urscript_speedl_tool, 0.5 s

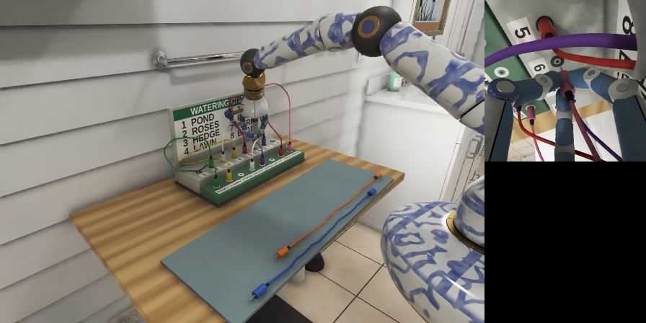R 35 342 952, 2 95 31, -3 -31 95, 9, tips 0 -12 145, 12 6 146, -11 5 146. Base. Camera 446, -1 42 91, 100 1 0

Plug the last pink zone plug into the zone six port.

speedl(in_tool([-0.001, -0.007, 0.034, 0.06, -0.05, -0.02]), a=5)
rq_move(255)
set_thumb([0.000, 0.000, 0.000])
set_index([0.000, 0.000, 0.000])
set_middle([0.000, 0.000, 0.000])
set_base([0.000, 0.000, 0.000])
